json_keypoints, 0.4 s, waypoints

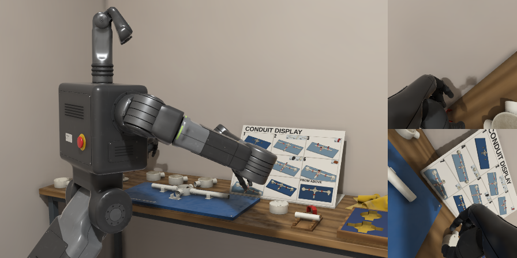R 508 -89 98, 18 -31 -93, 91 41 4, 18, tips 15 24 125, 15 70 126, 6 44 74, -10 40 66, -21 39 59. L 501 581 89, 3 33 -94, -86 -48 -19, 33, tips 15 -14 125, 15 -80 125, 6 -43 74, -10 -40 66, -22 -39 59. Base. Camera -590 -1275 540, 58 80 -15, 81 -59 -1
{"right": {"points": [487.0, -51.8, 209.9, 491.3, -96.4, 96.9, 525.6, -80.9, 98.4], "thumb": [15.4, 24.2, 124.9], "index": [15.2, 70.0, 125.7], "middle": [6.3, 43.7, 74.3], "ring": [-9.8, 40.1, 66.3], "little": [-21.5, 39.0, 59.5]}, "left": {"points": [498.2, 541.4, 202.3, 479.0, 568.7, 84.1, 524.0, 593.9, 94.3], "thumb": [14.7, -14.0, 124.6], "index": [15.1, -79.7, 125.4], "middle": [5.9, -43.3, 74.4], "ring": [-10.1, -40.4, 65.7], "little": [-21.6, -39.4, 59.3]}, "base": [0.0, 0.0, 0.000]}

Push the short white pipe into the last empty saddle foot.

{"right": {"points": [520.2, -187.1, 180.1, 529.0, -252.0, 77.8, 563.2, -236.0, 77.6], "thumb": [15.3, 24.3, 124.9], "index": [15.3, 70.3, 125.6], "middle": [6.1, 44.0, 74.0], "ring": [-9.8, 40.2, 66.3], "little": [-21.3, 38.9, 59.6]}, "left": {"points": [473.9, 613.8, 173.4, 464.5, 670.7, 65.0, 516.2, 672.9, 74.4], "thumb": [14.8, -13.8, 124.6], "index": [15.1, -79.9, 125.4], "middle": [6.0, -43.8, 73.8], "ring": [-10.2, -40.4, 65.5], "little": [-21.3, -39.4, 59.3]}, "base": [0.0, -0.1, 0.000]}
